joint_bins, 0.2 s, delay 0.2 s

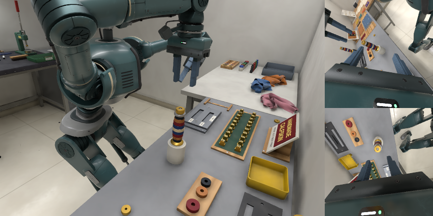R joints 152 43 -121 105 -46 96 -13, 366 -205 293, 0 0 -100, -91 42 0, 46. L joints 108 47 -92 113 -29 53 -118, 344 3 252, -27 -83 -49, -30 56 -77, 84. Torso joints 277. Base. Camera 412 -758 478, -17 87 -46, 98 22 5

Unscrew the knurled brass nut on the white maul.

126 130 128 130 126 127 212 106 101 124 128 149 140 65 132 195 127 128 128 128
